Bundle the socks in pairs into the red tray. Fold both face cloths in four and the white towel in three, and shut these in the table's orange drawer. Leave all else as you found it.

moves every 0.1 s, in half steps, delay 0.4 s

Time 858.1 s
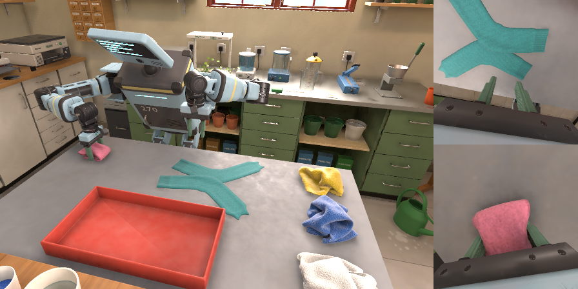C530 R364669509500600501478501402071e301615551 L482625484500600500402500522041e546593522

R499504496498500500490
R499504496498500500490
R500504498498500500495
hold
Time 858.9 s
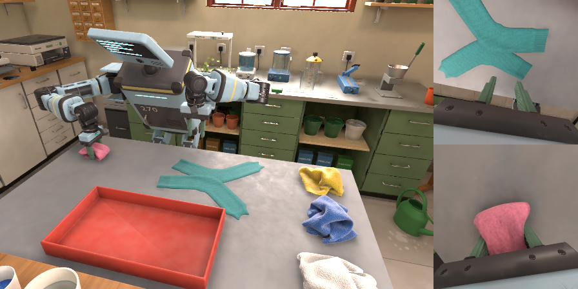C530 R365669509500600501478501402054e301615551 L482625485500600500402500522041e546593522

R499504496498500500495
hold
hold
hold
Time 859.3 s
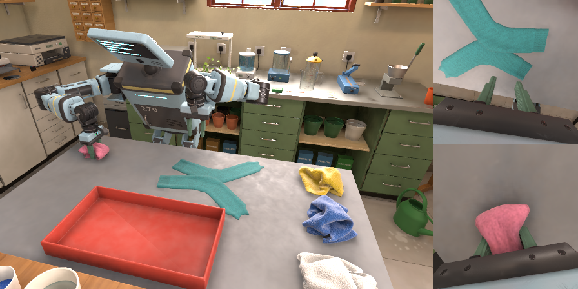C530 R365669509500600500478500402045e301615551 L482625485500600500402500522041e546593522

R499504496498502500490
R499504496498502500490
R500504498498500500494
hold
R499504496500500500490
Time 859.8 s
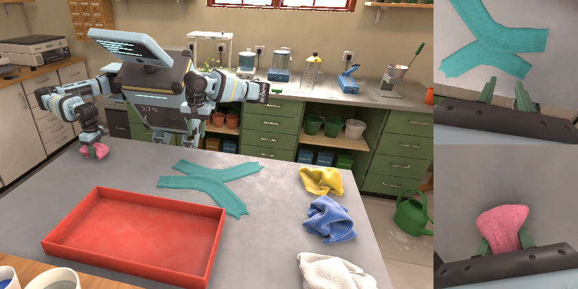C530 R365669509500600500478500402042e301615551 L482625485500600500402500522041e546593522

R499504496500500500490
R500504498498500500493
hold
hold
